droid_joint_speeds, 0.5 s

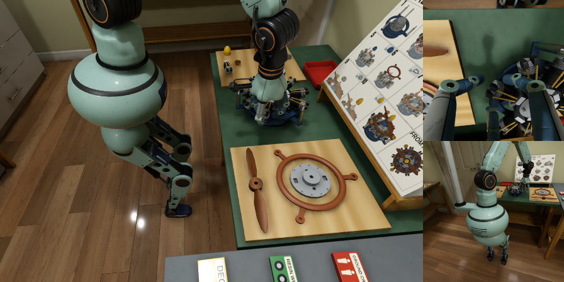R joints 35 31 110 18 34 -108, 374 -252 866, 5 8 -100, 53 84 9, 39, tips 0 -27 147, 23 14 146, -24 14 146. Torso joints 269. Base. Camera 194 -765 1342, 3 67 -74, 100 -8 -4

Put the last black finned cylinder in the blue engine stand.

[0.01, -0.12, 0.00, -0.05, 0.12, 0.05, 0.73, 0.000, 0.000, 0.000, 0.000, 0.000, 0.000, 0.000, 0.000, 0.000, 0.000, 0.000, 0.000, 0.000]
